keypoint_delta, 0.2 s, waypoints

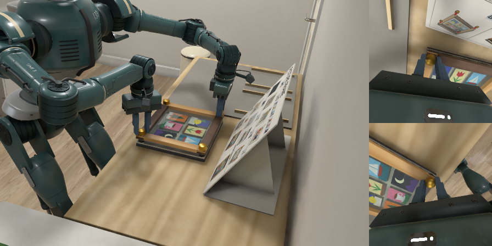R -89 644 1044, 1 100 -1, -90 0 -44, 24. L 171 648 1204, -1 100 0, -28 0 -96, 24. Base. Camera 1504, 4 51 86, 100 -7 0

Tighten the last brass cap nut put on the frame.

R501501500497500480500500524 L501500499484500517515500485 B500500500
